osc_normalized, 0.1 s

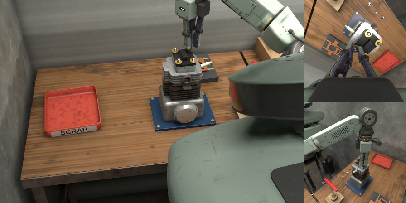R 741 -51 248, 1 0 -100, -52 86 0, 13. Base. Camera -133 288 846, 73 -19 -66, -26 -97 -2

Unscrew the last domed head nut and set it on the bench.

[0.004, -0.002, 0.000, -0.007, 0.000, 0.334, 0.87, 0.000, 0.000, 0.000]
